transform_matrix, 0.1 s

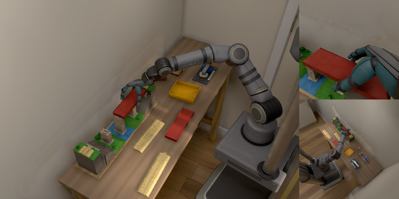R 562 297 117, -8 52 -85, 99 15 0, 71, tips 13 -3 104, 18 81 105, 3 82 105. Base. Camera -119 992 1095, 45 -54 -71, -78 -62 -2
matrix: -0.124 0.989 -0.081 0.562 0.842 0.148 0.518 0.297 0.524 -0.004 -0.852 0.117; gripper: 0.071; thumb: 0.013 -0.003 0.104; index: 0.018 0.081 0.105; middle: 0.003 0.082 0.105
base: 0.000 0.000 0.000

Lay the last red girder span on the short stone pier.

matrix: -0.125 0.989 -0.081 0.563 0.842 0.148 0.518 0.297 0.524 -0.004 -0.852 0.121; gripper: 0.072; thumb: 0.012 -0.003 0.105
